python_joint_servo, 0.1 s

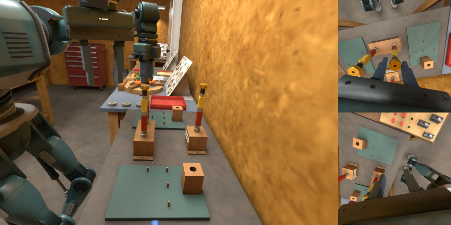R joints 139 49 -125 111 -60 84 110, 402 -229 1118, 0 1 -100, -86 -51 -1, 46. L joints 100 19 -90 87 -80 94 -136, 472 42 1059, 0 0 -100, 42 91 0, 35. Torso joints 413. Base. Camera 507 -587 1203, 8 91 -40, 100 -6 7
right.servo_j([2.434, 0.855, -2.188, 1.942, -1.044, 1.466, 1.921])
right.gripper.move(0.046)
left.servo_j([1.753, 0.336, -1.568, 1.524, -1.401, 1.644, -2.375])
left.gripper.move(0.035)
torso.move(0.413)
base.move(0.000, 0.000, 0.000)

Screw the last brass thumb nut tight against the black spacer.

left.servo_j([1.766, 0.337, -1.585, 1.524, -1.387, 1.631, -1.890])
left.gripper.move(0.043)
